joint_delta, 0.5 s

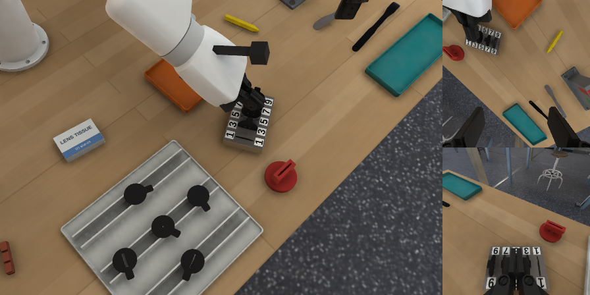R joints 121 53 -80 146 141 43 -102, 467 -54 85, 60 48 -64, 62 -78 0, 1. L joints 33 -7 -6 127 1 59 -96, 445 129 219, 1 -4 -100, -84 54 -3, 89. Camera 712 -358 668, -30 31 -90, 60 79 7

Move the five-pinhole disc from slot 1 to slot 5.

R490509515498516507494499
